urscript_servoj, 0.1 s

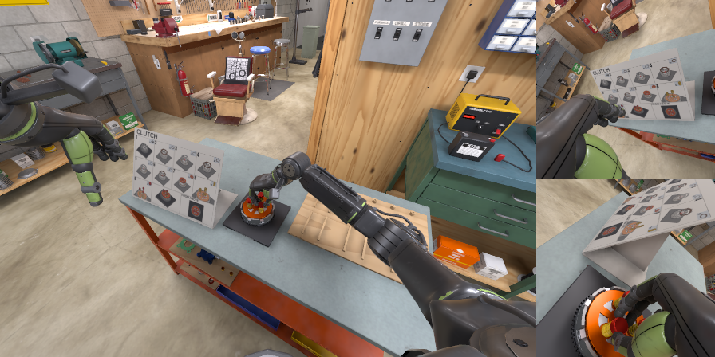R joints 47 26 -44 82 58 -68 -16, 565 -101 114, 0 -1 -100, 63 78 0, 14, tips 15 33 124, 24 63 125, 6 62 125, -9 40 62, -21 40 56. L joints 103 53 -66 122 81 -101 65, 424 193 426, 0 -1 -100, -100 0 0, 96, tips 15 12 123, 21 -106 124, 4 -106 125, -13 -107 122, -28 -104 102. Torso joints 462. Base. Camera 105 -18 657, 72 -17 -67, -22 -97 0
servoj([0.8252, 0.4471, -0.7628, 1.4367, 1.0054, -1.1952, -0.2875]) # right
rq_move(217) # right
set_thumb([0.015, 0.033, 0.124]) # right
set_index([0.024, 0.063, 0.125]) # right
set_middle([0.006, 0.062, 0.125]) # right
set_ring([-0.009, 0.040, 0.062]) # right
set_little([-0.021, 0.040, 0.056]) # right
servoj([1.8010, 0.9231, -1.1452, 2.1270, 1.4079, -1.7696, 1.1377]) # left
rq_move(0) # left
set_thumb([0.015, 0.012, 0.123]) # left
set_index([0.021, -0.106, 0.124]) # left
set_middle([0.004, -0.106, 0.125]) # left
set_ring([-0.013, -0.107, 0.122]) # left
set_little([-0.028, -0.104, 0.102]) # left
set_torso([0.462])
set_base([0.000, 0.000, 0.0000])

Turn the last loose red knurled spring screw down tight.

servoj([0.7556, 0.4250, -0.7623, 1.5922, 0.6271, -1.2541, 0.2902]) # right
rq_move(255) # right
set_thumb([0.017, 0.049, 0.118]) # right
set_index([0.022, 0.053, 0.121]) # right
set_middle([0.006, 0.053, 0.121]) # right
set_ring([-0.010, 0.040, 0.059]) # right
set_little([-0.020, 0.040, 0.055]) # right
set_base([0.000, 0.000, -0.0004])
